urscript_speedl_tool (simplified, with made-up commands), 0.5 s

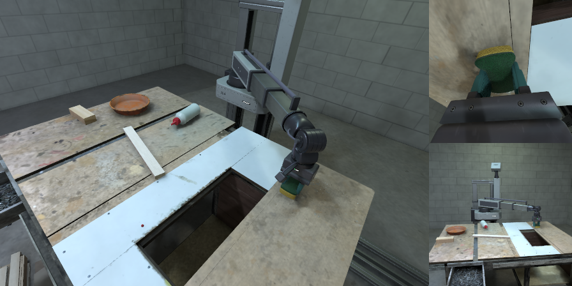R 296 532 495, 0 100 0, -75 0 66, 39. Camera 552, 4 60 80, 100 -6 0

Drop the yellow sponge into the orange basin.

speedl(in_tool([0.000, 0.000, 0.000, 0.00, 0.00, 0.00]), a=5)
rq_move(150)
